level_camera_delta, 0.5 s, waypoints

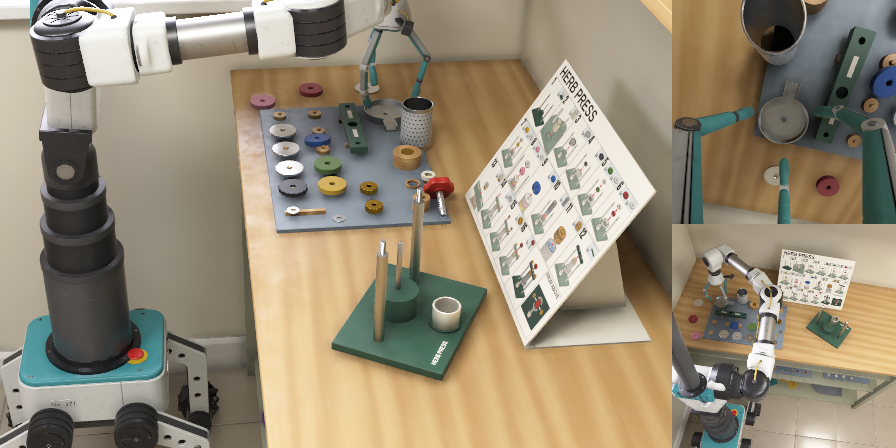R 115 968 1944, -1 100 0, -99 -1 15, 100, tips 0 -56 199, 49 28 199, -49 28 199. Base. Camera 1025, 1 55 83, 100 -2 0

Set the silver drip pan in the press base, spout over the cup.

R502535498500502499501t500500500i500500500m500500500 B500500500
